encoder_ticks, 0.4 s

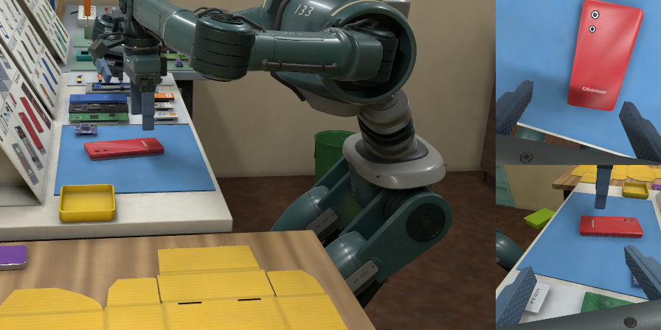R joints 61 56 -61 91 -37 76 -95, 438 -152 89, -23 91 -34, 92 32 23, 96. L joints 97 30 -88 103 -82 94 -98, 427 83 78, -1 0 -100, 15 -99 0, 94. Torso joints 256. Base. Camera 507 1454 487, -19 -92 -34, -98 19 5
2738,2687,1351,3084,1626,2915,969,96,3156,2384,1042,3221,1115,3117,937,94,256,0,0,2048

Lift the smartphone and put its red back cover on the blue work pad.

2627,2744,1366,3119,1810,2779,966,96,3152,2343,1040,3189,1110,3110,971,94,254,0,0,2048
